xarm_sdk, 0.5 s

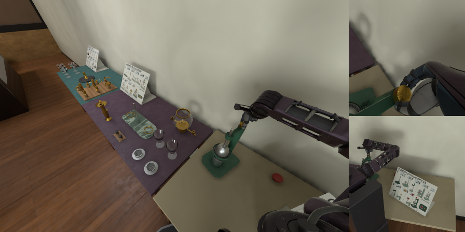R 429 -433 295, -6 5 -100, 75 -66 -8, 24, tips 12 19 104, 21 55 106, 6 56 105, -9 35 47, -18 35 43. Base. Head -14 43. Camera 131 -25 712, 71 -18 -68, -25 -97 0
arm.set_servo_cartesian([428.7, -432.7, 294.6, -175.3, 0.0, 48.5])
arm.set_gripper_position(255)
arm.move_thumb(12.2, 18.8, 104.4)
arm.move_index(20.5, 55.5, 105.9)
arm.move_middle(5.6, 55.7, 104.9)
arm.move_ring(-8.5, 35.2, 47.1)
arm.move_little(-18.1, 34.7, 42.6)
base.move(0.0, 0.0, 0.0)
head.move(-14.3, 43.0)

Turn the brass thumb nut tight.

arm.set_servo_cartesian([428.5, -432.7, 294.9, -175.2, 0.1, 48.5])
arm.set_gripper_position(351)
arm.move_thumb(12.4, 13.6, 104.5)
arm.move_index(20.4, 60.4, 105.9)
arm.move_middle(5.4, 61.4, 105.0)
arm.move_ring(-7.6, 34.3, 48.0)
arm.move_little(-17.6, 33.9, 43.3)
base.move(-0.2, 0.0, 0.0)
